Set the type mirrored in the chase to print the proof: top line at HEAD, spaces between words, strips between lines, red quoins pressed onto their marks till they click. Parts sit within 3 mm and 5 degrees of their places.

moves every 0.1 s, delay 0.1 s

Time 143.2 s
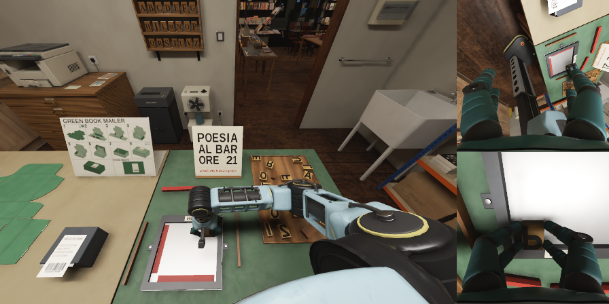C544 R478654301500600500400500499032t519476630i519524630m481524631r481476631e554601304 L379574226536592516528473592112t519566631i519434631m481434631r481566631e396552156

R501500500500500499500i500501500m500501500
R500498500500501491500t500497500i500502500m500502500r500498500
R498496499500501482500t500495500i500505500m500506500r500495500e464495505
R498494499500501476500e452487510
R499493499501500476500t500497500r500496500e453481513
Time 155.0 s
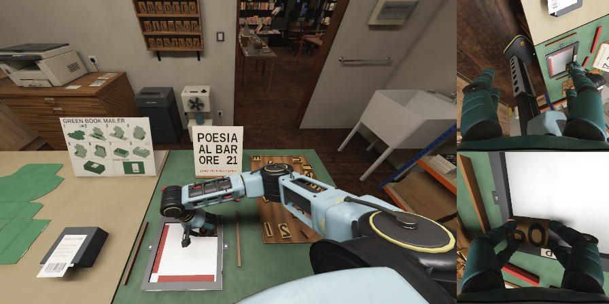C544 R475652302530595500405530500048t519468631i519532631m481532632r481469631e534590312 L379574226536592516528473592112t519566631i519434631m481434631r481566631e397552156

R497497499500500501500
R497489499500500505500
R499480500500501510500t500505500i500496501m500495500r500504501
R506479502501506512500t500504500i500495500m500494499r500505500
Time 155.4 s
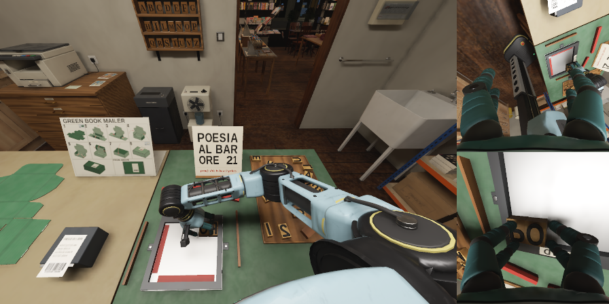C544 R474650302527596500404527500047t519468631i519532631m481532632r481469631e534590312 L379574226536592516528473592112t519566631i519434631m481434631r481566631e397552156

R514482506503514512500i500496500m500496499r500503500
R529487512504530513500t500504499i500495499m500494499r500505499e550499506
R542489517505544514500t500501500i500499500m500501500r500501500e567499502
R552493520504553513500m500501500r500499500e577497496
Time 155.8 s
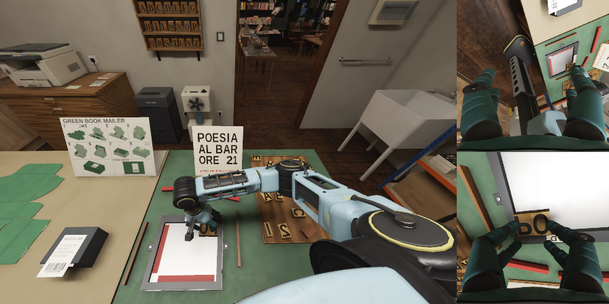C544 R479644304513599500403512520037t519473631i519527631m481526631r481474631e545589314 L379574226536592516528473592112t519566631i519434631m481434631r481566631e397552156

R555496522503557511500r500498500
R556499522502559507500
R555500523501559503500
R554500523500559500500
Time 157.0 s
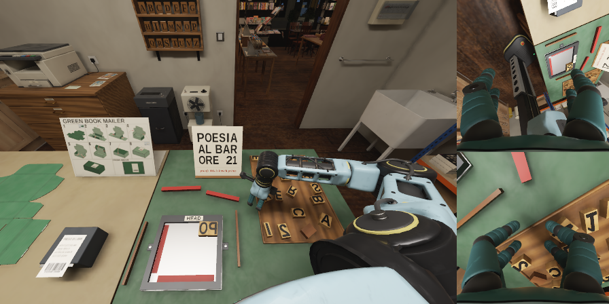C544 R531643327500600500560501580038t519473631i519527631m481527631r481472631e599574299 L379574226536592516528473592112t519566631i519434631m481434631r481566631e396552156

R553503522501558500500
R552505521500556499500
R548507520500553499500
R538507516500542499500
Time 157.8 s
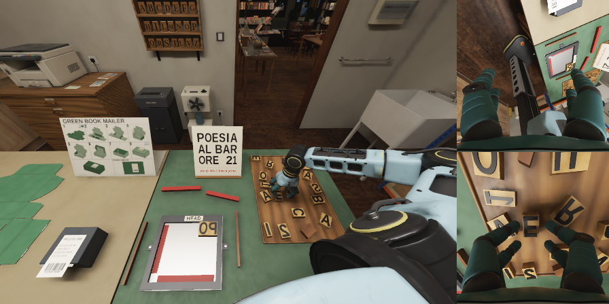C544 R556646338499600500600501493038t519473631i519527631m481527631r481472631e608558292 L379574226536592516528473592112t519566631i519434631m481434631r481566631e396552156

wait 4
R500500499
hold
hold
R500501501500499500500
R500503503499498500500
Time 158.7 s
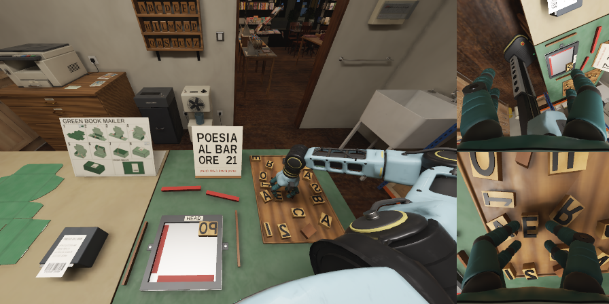C544 R557646338500600500600500492038t519473631i519527631m481527631r481472631e608558292 L379574226536592516528473592112t519566631i519434631m481434631r481566631e396552156

R500506503
R500509502
R500511500
R501512500
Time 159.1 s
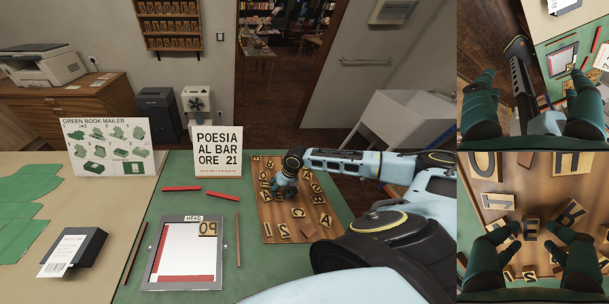C544 R556649339500600499600500494038t519473631i519527631m481527631r481472631e607560293 L379574226536592516528473592112t519566631i519434631m481434631r481566631e396552156

R501510499
R500506499t500499500i500501500m500501500
R498503499
R496501500
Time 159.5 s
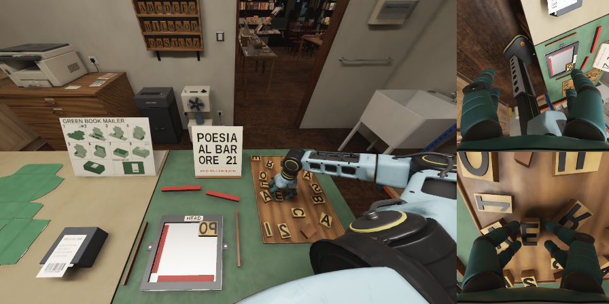C544 R556652339500600499600500494039t519472631i519527631m481528631r481472631e607562293 L379574226536592516528473592112t519566631i519434631m481434631r481566631e396552156

R494500500i500501500
R493499500t500501500i500499500m500499500
R497500499t500505499i500494499m500494499r500506499
R502501499t500508498i500488498m500489498r500511498
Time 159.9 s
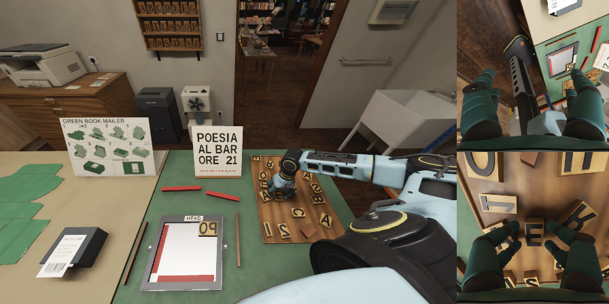C544 R554652339500600499600500494039t519472631i519527631m481528631r481472631e606564293 L379574226536592516528473592112t519566631i519434631m481434631r481566631e396552156

R505504499t500501500i500500501m500500501r500500501
R504506499t500497501i500504501m500503501
R502506499i500506501
R501504499t500504500i500495500m500496500r500504500
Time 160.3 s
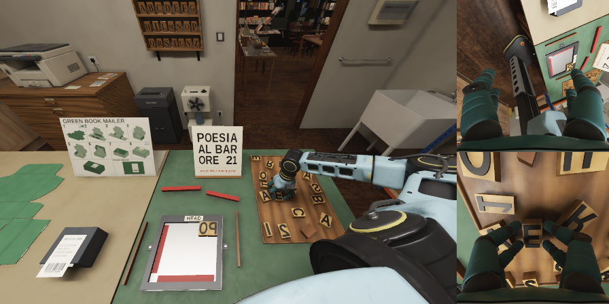C544 R555653339500600499600500494034t519475631i519525631m481525631r481475631e606564293 L379574226536592516528473592112t519566631i519434631m481434631r481566631e396552156

Ri500495500m500495500
R500501500t500505500i500495500
Rt500501500i500498500m500499500r500502500
Rt500504499i500492498m500493498r500507498
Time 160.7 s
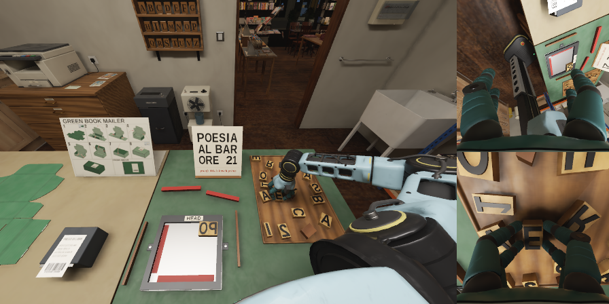C544 R555654339500600499600500494029t519477631i519523631m481523631r481477631e606564293 L379574226536592516528473592112t519566631i519434631m481434631r481566631e396552156

Rt500508497i500486495m500487496r500513496
Rt500510497i500483494m500484495r500515495
Ri500484495
Ri500485495
Rm500486495
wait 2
R501494499
R501487499
R501478499
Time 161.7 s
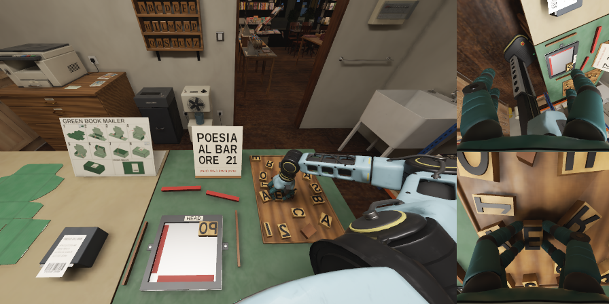C544 R555654339500600499600500494027t519478631i519521631m481521631r481478631e606564293 L379574226536592516528473592112t519566631i519434631m481434631r481566631e396552156

R499474498500499500500
R494477496500494500500
R485484493500486500500
R470489487500471500500
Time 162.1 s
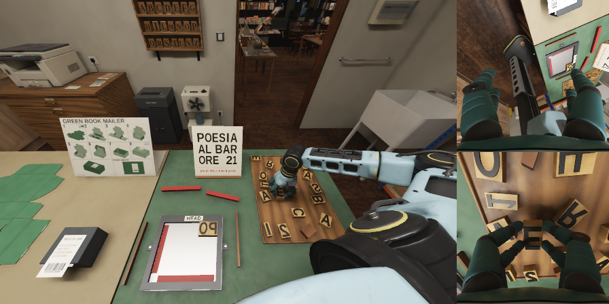C544 R555647339500600500600500496027t519478631i519521631m481521631r481478631e607560293 L379574226536592516528473592112t519566631i519434631m481434631r481566631e396552156

R455492482500457500500e488520512
R444494477500446500500
R440496475500442500500
R440498474500441501500
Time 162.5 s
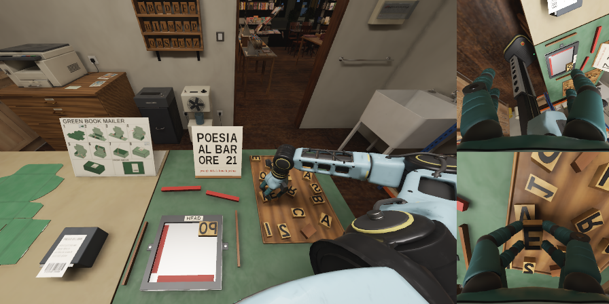C544 R542644334500600500593500536027t519478631i519521631m481521631r481478631e604565296 L379574226536592516528473592112t519566631i519434631m481434631r481566631e396552156

R440499474500442501500
R440499475500442501500
R440500475500442501500
R440499475500442501500
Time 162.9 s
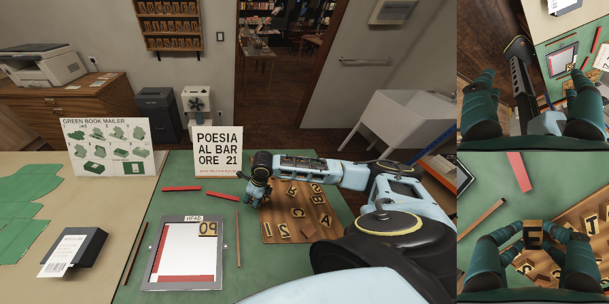C544 R522643326500600500550500587027t519478631i519521631m481521631r481478631e594578302 L379574226536592516528473592112t519566631i519434631m481434631r481566631e396552156

R440499475500442501500e450523521
R440499474500442501500e447518520
R440499474500442501500e444514519
R441499474500442501500e442510516
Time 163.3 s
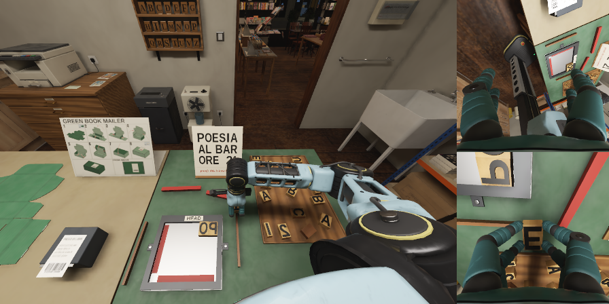C544 R502643318500600500485500599027t519478631i519521631m481521631r481478631e578586309 L379574226536592516528473592112t519566631i519434631m481434631r481566631e396552156

R441499475500442501500
R441501475500441501500
R441503475500442501500
R443505476500444501500
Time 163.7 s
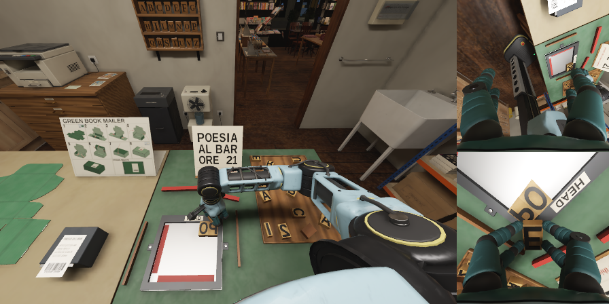C544 R482643309500600500427501568027t519478631i519521631m481521631r481478631e558589314 L379574226536592516528473592112t519566631i519434631m481434631r481566631e396552156

R448507477500448501500
R459507482500459501500
R472506487500471502500
R486503493500484502500
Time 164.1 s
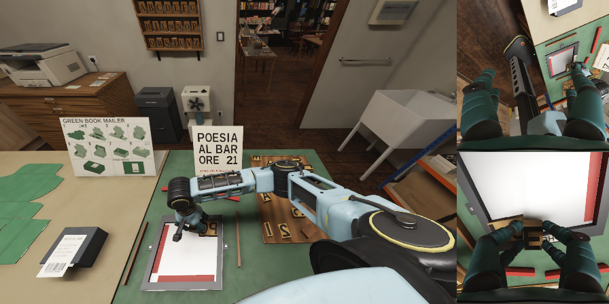C544 R464646302501600500401501514027t519478631i519521631m481521631r481478631e540589314 L379574226536592516528473592112t519566631i519434631m481434631r481566631e397552156

hold
R500500499
hold
R501500500500500500500
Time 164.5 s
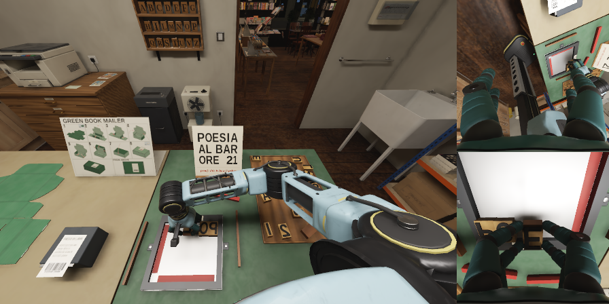C544 R460647300500600500400500500027t519478631i519521631m481521631r481478631e536589313 L379574226536592516528473592112t519566631i519434631m481434631r481566631e396552156

hold
hold
R502507499
R502514499
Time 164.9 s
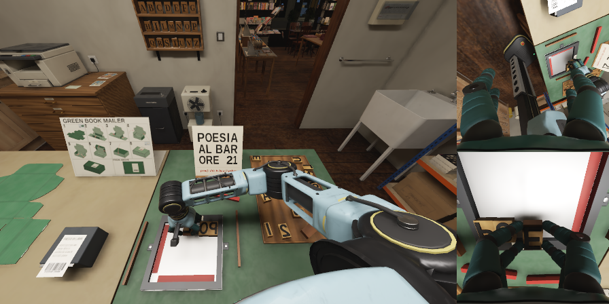C544 R460647300500600500400500500027t519478631i519521631m481521631r481478631e536589313 L379574226536592516528473592112t519566631i519434631m481434631r481566631e397552156

R502518499
R501517500
R501513502
R501509503t500507498i500489496m500489497r500511497
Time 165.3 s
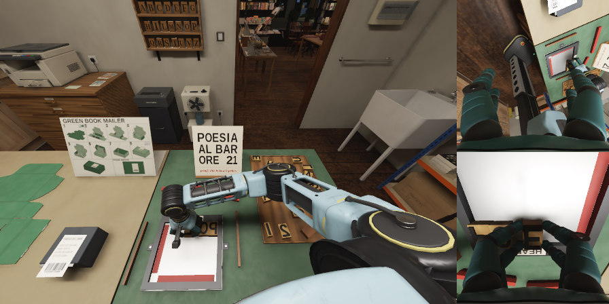C544 R460652300500600500400500500027t519478631i519521631m481521631r481478631e536590312 L379574226536592516528473592112t519566631i519434631m481434631r481566631e396552156

R501505503t500502499i500496499m500496499r500504499
Rt500499500i500501500m500501500r500499500
Rt500497500i500502500m500502500r500497500
Rt500498500i500502500m500502500r500498500
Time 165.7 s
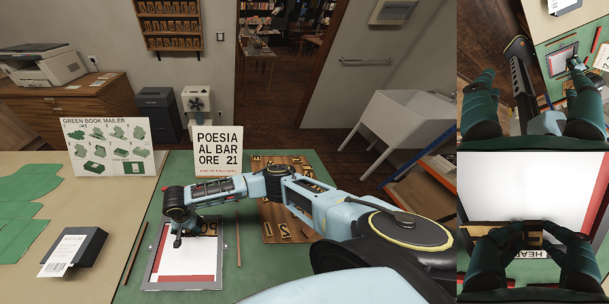C544 R460654302500600500400500500029t519477631i519522631m481522631r481477631e536591312 L379574226536592516528473592112t519566631i519434631m481434631r481566631e396552156

hold
R501499499500500498500t500498500i500502500m500502500r500498500
R500497499500500490500i500503500m500502500
R498495499501500481500t500496500i500505500m500505500r500495500
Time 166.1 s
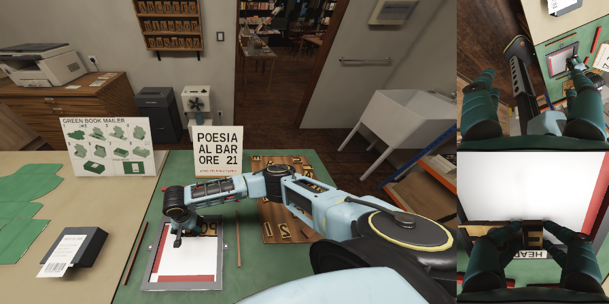C544 R460654302500600500400500500033t519475631i519524631m481524631r481475631e536591311 L379574226536592516528473592112t519566631i519434631m481434631r481566631e396552156

R498493500501500475500t500496500
R499492500501500475500i500503500
R505493499500500482500
R511496499
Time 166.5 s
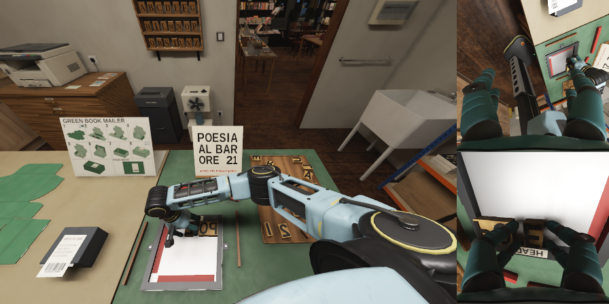C544 R460653302524597500403524500042t519471631i519529631m481529631r481471631e522588308 L379574226536592516528473592112t519566631i519434631m481434631r481566631e397552156

R517498499
R518499500e511499507
R515500500
R510500500
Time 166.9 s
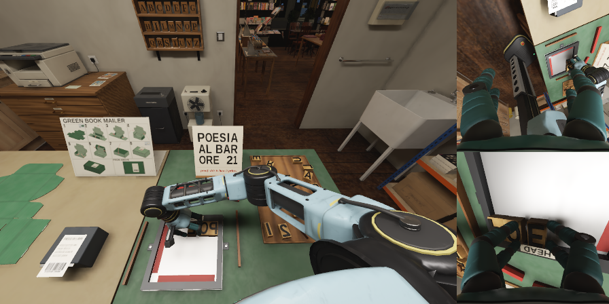C544 R464652301532595500405532500043t519470631i519529631m481529631r481471631e522588308 L380574226536592516528473592112t519566631i519434631m481434631r481566631e397552156

R506500500
hold
hold
hold
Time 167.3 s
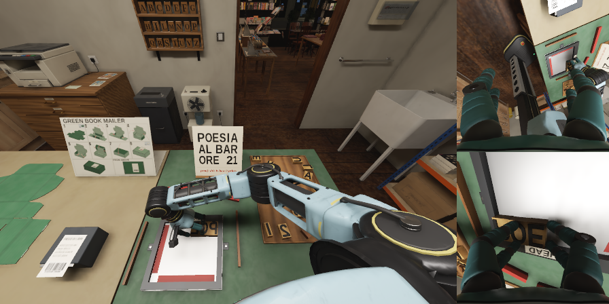C544 R466652302532595500405532500043t519470631i519529631m481529631r481471631e524588310 L379574226536592516528473592112t519566631i519434631m481434631r481566631e397552156

hold
hold
hold
R502499500
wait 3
R500499499
R497498499
R497489499500500505500
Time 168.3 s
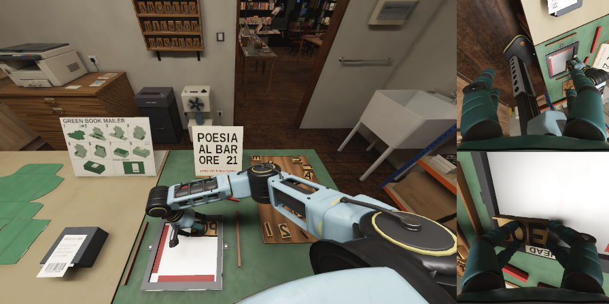C544 R466652302532595500405532500043t519470631i519530631m481530631r481471631e524588310 L379574226536592516528473592112t519566631i519434631m481434631r481566631e397552156

R499481500501501510500t500501500i500498500m500499500r500502500
R509478503502505513500i500499500r500501500
R523482507503513513500
R547487515504527514500
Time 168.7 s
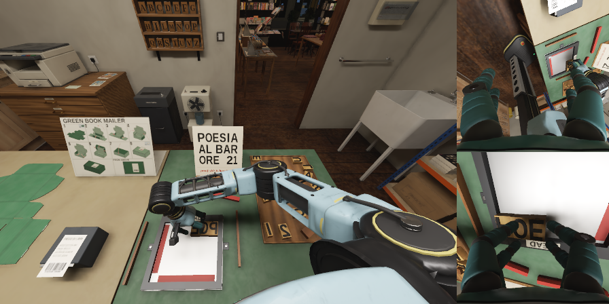C544 R467646302522598500402522503042t519471631i519529631m481529631r481471631e529587312 L380574226536592516528473592112t519566631i519434631m481434631r481566631e397552156

R569490523504540515500
R584493528504550514500
R590496529503554512500e611486488
R591499529502555507500e601476479
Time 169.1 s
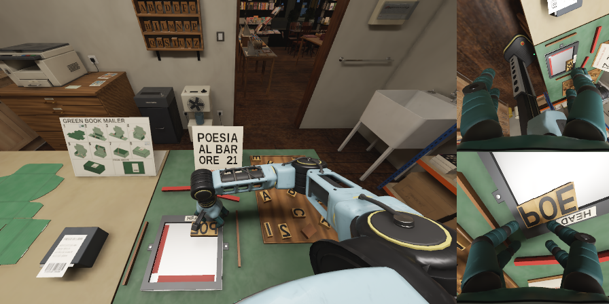C544 R487643309505600500411504545041t519471631i519529631m481529631r481471631e556588315 L379574226536592516528473592112t519566631i519434631m481434631r481566631e396552156

R590500529501555503500e589467474
R589500529500555500500
R589500529500555499500
R588500530500554499500
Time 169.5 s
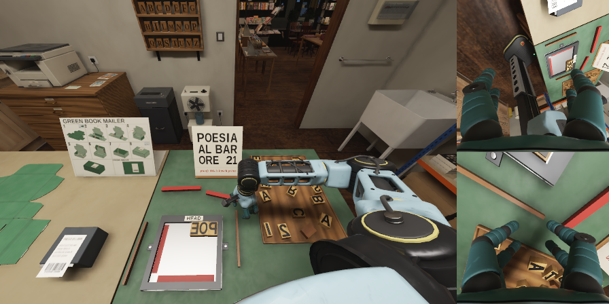C544 R516643319499600500455500589041t519471631i519529631m481529631r481471631e588578307 L379574226536592516528473592112t519566631i519434631m481434631r481566631e396552156

R589500530500554499500
R589499529500554499500
R589499529500554499500
R588499529500554499500
